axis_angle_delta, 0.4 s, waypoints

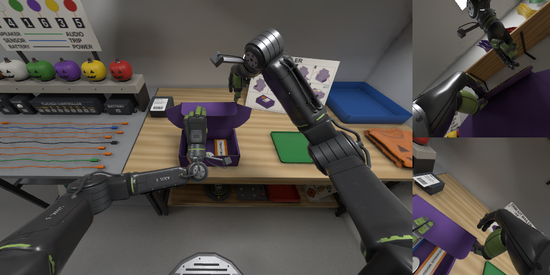R 612 -99 276, 12 1 -99, 99 9 12, 36, tips 15 21 124, 24 72 125, 6 73 125, -10 40 67, -21 39 59. L 579 25 217, 100 3 -5, -5 -1 -100, 0, tips 17 -40 123, 25 -54 126, 9 -54 125, -9 -41 58, -21 -40 53. Base. Head 0 46. Camera 103 0 574, 69 0 -72, 1 -100 0

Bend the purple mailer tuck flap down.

right position: 1.2 7.0 -2.2; rotation: -0.13 0.71 -0.69 4.9; gripper: 3.6; thumb: 0.0 0.0 0.0; index: 0.0 0.0 0.0; middle: 0.0 0.0 0.0; ring: 0.0 0.0 0.0; little: 0.1 0.0 0.0
left position: 0.4 -0.1 -1.7; rotation: 0.10 -0.99 -0.07 6.5; thumb: 0.1 -2.2 -1.1; index: -0.4 1.5 -0.6; middle: -0.4 1.5 -0.7; ring: -0.1 -0.1 -0.1; little: 0.0 -0.1 -0.2
base: 0.0 0.0 0.0
head: -0.1 0.0
